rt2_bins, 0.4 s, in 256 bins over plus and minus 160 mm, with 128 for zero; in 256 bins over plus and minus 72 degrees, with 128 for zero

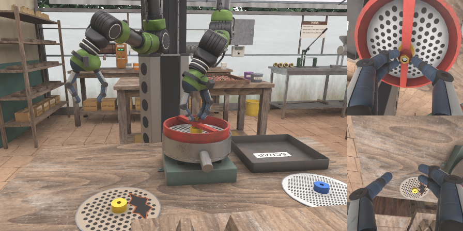R 196 -513 1032, 0 0 -100, 27 96 0, 50, tips 0 -34 146, 12 33 147, -12 33 147. L 403 -230 972, 0 7 -100, -14 -99 -7, 22, tips 0 20 145, 12 -19 146, -12 -19 147. Base. Camera 1016 -774 1189, -78 57 -26, 59 81 0

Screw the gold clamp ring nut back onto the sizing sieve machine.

0 128 128 128 128 128 128 154 128 128 128 128 128 128 128 128 128 128 127 127 129 127 120 233 128 123 128 128 131 128 128 132 128 128 128 128
